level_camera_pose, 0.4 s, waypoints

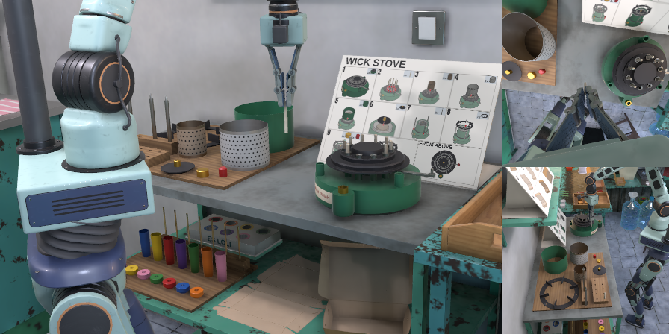R 62 323 1468, -1 100 0, 97 1 -23, 5. Base. Camera 1408, -2 31 95, 100 5 0
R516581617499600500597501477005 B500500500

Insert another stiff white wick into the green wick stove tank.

R549578593500600500597500477000
